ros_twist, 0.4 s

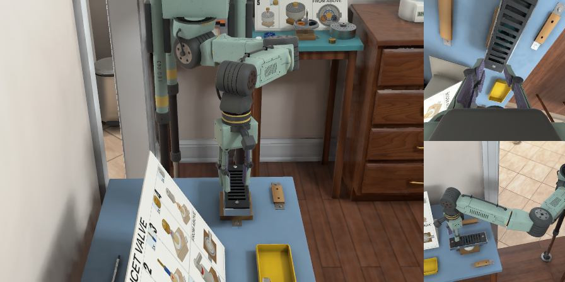R 825 138 949, 7 0 -100, -38 92 -3, 40. Base. Camera 1890 156 1674, -86 -6 -51, -6 100 -1

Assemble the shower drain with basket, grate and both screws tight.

twist: {linear: {x: -0.137, y: -0.027, z: 0.114}, angular: {x: -0.09, y: -0.75, z: 0.91}}
gripper: {position: 0.040}
cmd_vel: {linear: {x: 0.000, y: 0.000}, angular: {z: 0.000}}
